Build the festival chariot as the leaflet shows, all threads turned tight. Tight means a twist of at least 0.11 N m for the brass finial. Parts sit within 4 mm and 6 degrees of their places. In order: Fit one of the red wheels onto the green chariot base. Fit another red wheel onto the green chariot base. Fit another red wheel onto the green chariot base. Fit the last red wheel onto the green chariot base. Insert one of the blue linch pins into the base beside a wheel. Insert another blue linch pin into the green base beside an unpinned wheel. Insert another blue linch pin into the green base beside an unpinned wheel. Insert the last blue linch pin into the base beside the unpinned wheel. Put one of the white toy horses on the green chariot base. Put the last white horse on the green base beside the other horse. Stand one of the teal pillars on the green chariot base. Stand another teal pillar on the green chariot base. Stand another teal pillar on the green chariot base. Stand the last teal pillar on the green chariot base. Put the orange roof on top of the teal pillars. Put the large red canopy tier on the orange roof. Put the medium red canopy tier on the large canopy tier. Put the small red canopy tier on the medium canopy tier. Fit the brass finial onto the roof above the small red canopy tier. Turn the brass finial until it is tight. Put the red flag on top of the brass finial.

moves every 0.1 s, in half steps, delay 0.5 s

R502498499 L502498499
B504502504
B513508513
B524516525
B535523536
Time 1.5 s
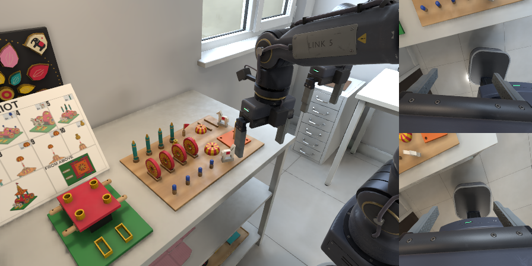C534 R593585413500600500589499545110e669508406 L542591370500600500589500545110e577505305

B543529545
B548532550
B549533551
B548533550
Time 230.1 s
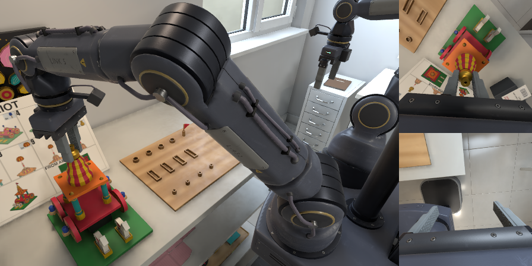C534 R616585456500600500571499570110e670510401 L434594365500600500482500402025e499522323

L502498499500392502500
L500498500500390502500
L502498500500390500500
L502500499500390500500
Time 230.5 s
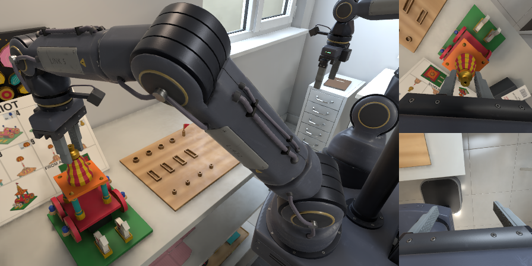C534 R616585456500600500571499570110e670510401 L434594365500600500484500401035e499522323

L502500499502390500500
L502498499501390502500
L502498499500388500500
L502498499500388500500
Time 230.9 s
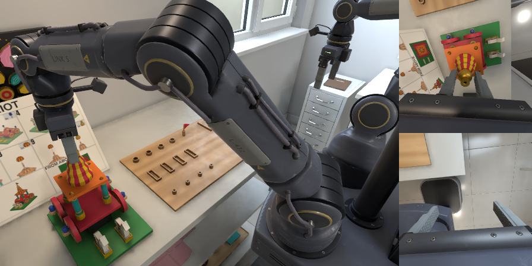C534 R616585456500600500571499570110e670510401 L434594365500600499554500416035e500520326

L500498498500390500500
L502498499500392500500
L502498499500388500500
L502498500500390502500
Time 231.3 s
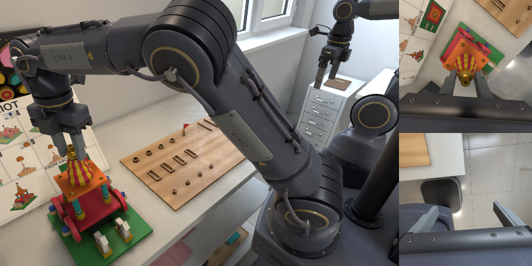C534 R616585456500600500571499570110e670510401 L434594365500600500599500483035e502519328

L502498499500390502500
L502498499500392500500
L500498498502392500500
L502498499502388500500
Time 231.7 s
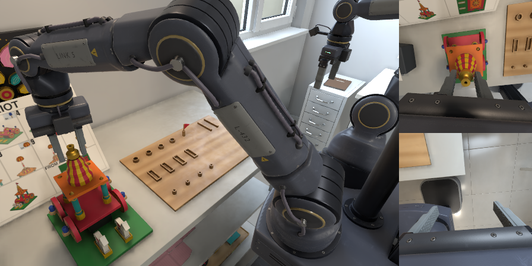C534 R616585456500600500571499570110e670510401 L434594365500600499579500562035e503518332

L502498499500390500500
L502500500500390500500
L502500500500392502500
L502498499500388502500
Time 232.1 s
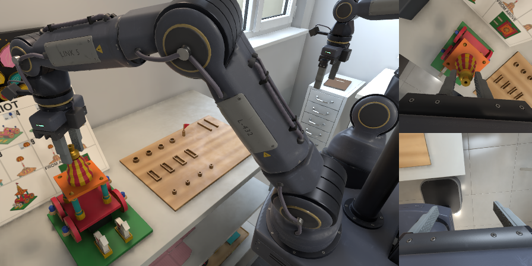C534 R616585456500600500571499570110e670510401 L434594365500600499508501600035e504517335

L502496499500388500500
L500498498502388500500
L500500498500390502500
L502498499500398502500
